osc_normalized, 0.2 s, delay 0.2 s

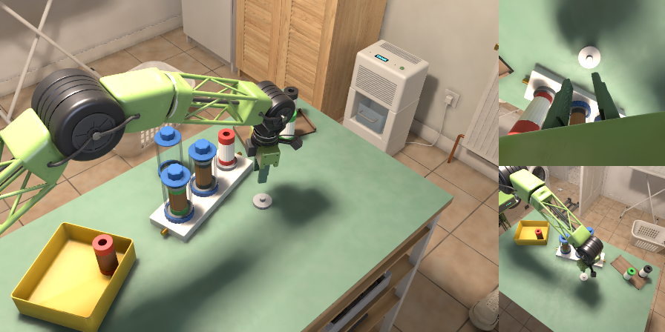R 1095 -70 90, -1 7 -100, -46 -89 -6, 34. Base. Camera 409 -748 1054, 50 52 -69, 74 -67 3

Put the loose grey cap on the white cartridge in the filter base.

[-0.003, -0.007, -0.030, -0.008, -0.005, 0.022, 0.35, 0.000, 0.000, 0.000]
